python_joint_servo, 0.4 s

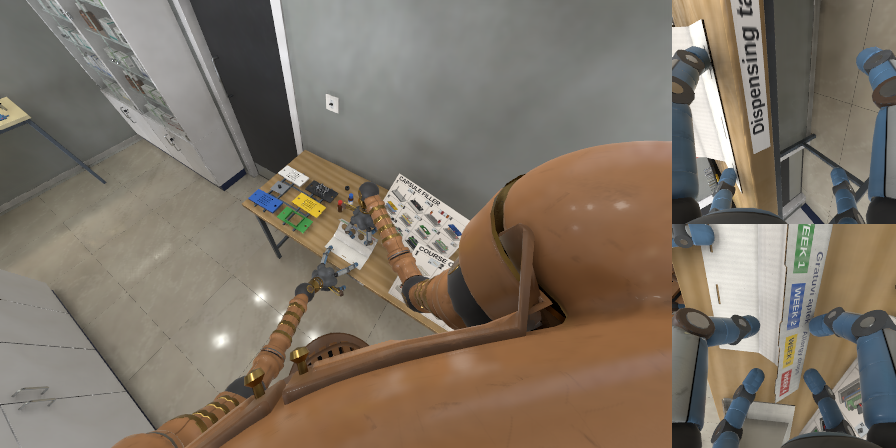R joints 67 14 -61 91 13 -102 95, 550 -385 900, -9 3 -100, -18 -98 -1, 80, tips 0 -50 179, 50 1 178, 0 50 179, -50 0 179. L joints -33 2 -8 60 55 -20 -21, 495 -220 752, 38 -70 -61, -83 5 -56, 195, tips 0 110 179, 110 0 179, 0 -110 179, -110 0 179. Torso joints 622. Base. Head -25 57. Camera 96 -30 1853, 49 -23 -84, -42 -91 0
right.servo_j([1.176, 0.237, -1.061, 1.584, 0.225, -1.784, 1.656])
right.gripper.move(0.080)
right.move_thumb(0.000, -0.050, 0.179)
right.move_index(0.050, 0.001, 0.178)
right.move_middle(0.000, 0.050, 0.179)
right.move_ring(-0.050, 0.000, 0.179)
left.servo_j([-0.584, 0.043, -0.134, 1.042, 0.967, -0.348, -0.373])
left.gripper.move(0.195)
left.move_thumb(0.000, 0.110, 0.179)
left.move_index(0.110, 0.000, 0.179)
left.move_middle(0.000, -0.110, 0.179)
left.move_ring(-0.110, 0.000, 0.179)
torso.move(0.622)
base.move(0.000, 0.000, 0.000)
head.move(-0.432, 0.994)

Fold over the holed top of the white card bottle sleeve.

right.servo_j([1.109, 0.316, -1.025, 1.413, 0.291, -1.685, 1.641])
right.move_index(0.043, -0.007, 0.177)
right.move_middle(-0.001, 0.049, 0.179)
left.servo_j([-0.591, 0.053, -0.135, 1.025, 0.878, -0.357, -0.287])
left.gripper.move(0.185)
left.move_index(0.087, 0.004, 0.185)
left.move_middle(-0.003, -0.090, 0.185)
torso.move(0.621)
